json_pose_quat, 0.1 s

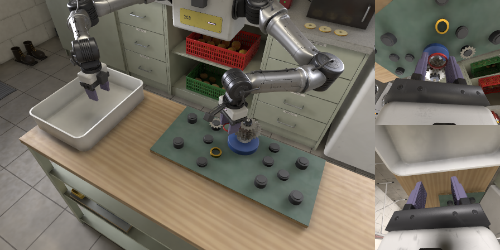R 602 -151 191, 0 0 -100, -100 -6 0, 55. L 490 333 164, 1 0 -100, -57 -82 0, 40. Base. Camera 1103 520 813, -60 -35 -72, -50 87 0
{"right": {"position": [0.602, -0.151, 0.191], "rotation": [0.000, 0.728, -0.686, 0.001], "gripper": 0.055}, "left": {"position": [0.490, 0.333, 0.164], "rotation": [0.002, -0.954, 0.300, -0.002], "gripper": 0.040}, "base": [0.000, 0.000, 0.000]}

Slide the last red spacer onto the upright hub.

{"right": {"position": [0.602, -0.151, 0.192]}, "left": {"position": [0.446, 0.360, 0.182], "rotation": [0.000, -0.954, 0.300, 0.000], "gripper": 0.029}}
